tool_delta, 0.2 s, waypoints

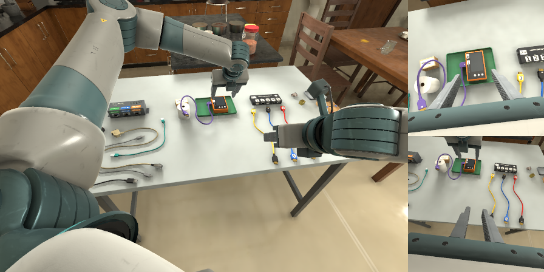R 197 385 360, -12 74 66, 99 6 11, 31. L 83 471 693, -7 86 50, 99 0 13, 81. Camera 580, 0 73 69, 100 0 0

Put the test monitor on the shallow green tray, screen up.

R500500500500500500501 L501500498500500500500
